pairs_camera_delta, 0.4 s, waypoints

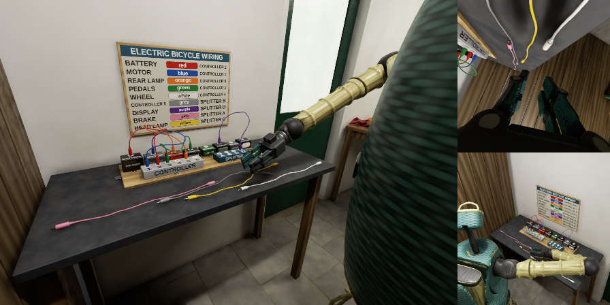R 77 39 728, -75 57 -34, 61 40 -69, 30. Base. Camera 408, 3 -93 -37

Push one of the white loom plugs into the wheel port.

position x=+0 y=+29 z=+5 rotation rx=-5.7 ry=+3.2 rz=+2.7 | base forward=+0 left=+0 turn_left=+0.0
